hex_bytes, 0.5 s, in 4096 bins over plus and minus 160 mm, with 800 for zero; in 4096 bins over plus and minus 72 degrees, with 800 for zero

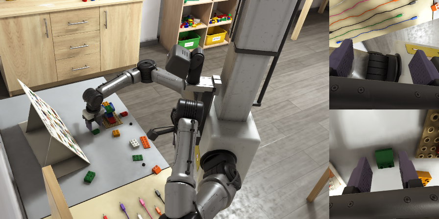R -227 1136 1183, 0 100 0, 74 0 67, 46. L 135 755 685, -1 100 -1, -3 1 100, 94. Base. Camera 1182, 7 64 76, 99 -11 0

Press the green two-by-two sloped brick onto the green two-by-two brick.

8087FD90880080080081E800800800800800800000800800800
